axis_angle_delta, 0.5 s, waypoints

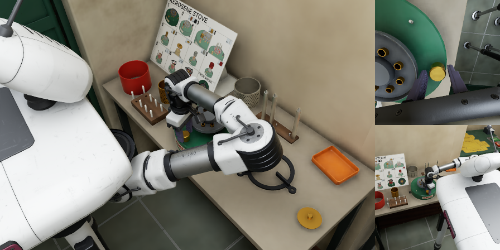R 527 143 893, 0 0 -100, -93 -38 0, 41. Base. Camera 152 -546 1773, 34 59 -73, 82 -56 -8

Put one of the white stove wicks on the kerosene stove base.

position: 0.0 0.4 2.4; rotation: -0.26 -0.60 0.75 0.1
base: 0.0 0.0 0.0
